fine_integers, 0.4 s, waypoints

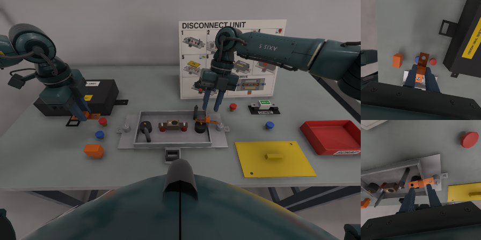R 479 -105 84, -33 15 -93, -2 -99 -15, 30. L 419 296 114, 0 0 -100, 100 1 0, 21. Base. Head 0 50. Camera 106 0 457, 64 0 -77, 0 -100 0
47869,-10514,8391,-29423,-144,5083,3009,41918,29556,11427,-22132,-22281,8,2084,0,0,0,-9,8727

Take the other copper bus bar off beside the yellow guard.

46172,-9854,4620,-29434,-272,5095,3009,41913,29553,11444,-22131,-22280,7,1207,4,5,0,-8,8724
